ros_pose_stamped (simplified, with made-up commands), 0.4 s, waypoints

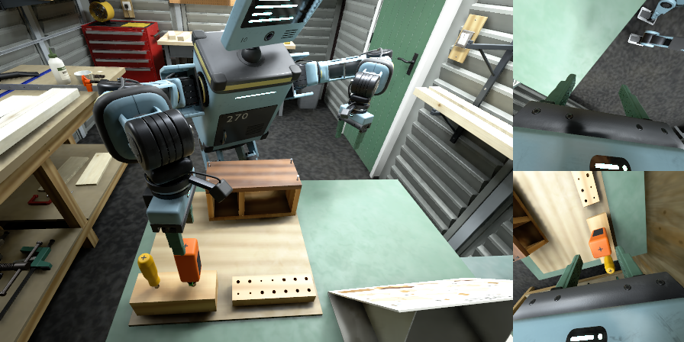R 629 -397 1073, 0 1 -100, 88 -47 0, 62. L 417 261 997, 0 0 -100, -100 -5 0, 80. Base. Camera 941 -423 1461, -68 39 -63, 47 88 4
right_pose: {position: {x: 0.6294, y: -0.3971, z: 1.0727}, orientation: {x: -0.858, y: -0.514, z: -0.002, w: 0.003}}
right_gripper: {position: 0.0617}
left_pose: {position: {x: 0.4174, y: 0.2612, z: 0.9972}, orientation: {x: -0.723, y: 0.691, z: 0.002, w: 0.001}}
left_gripper: {position: 0.0796}
base: {forward: 0.0000, left: 0.0000, turn_left: 0.000}

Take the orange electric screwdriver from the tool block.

right_pose: {position: {x: 0.6366, y: -0.4012, z: 1.0670}, orientation: {x: -0.870, y: -0.492, z: -0.003, w: 0.002}}
left_pose: {position: {x: 0.4179, y: 0.2611, z: 0.9969}, orientation: {x: -0.724, y: 0.690, z: 0.004, w: 0.002}}
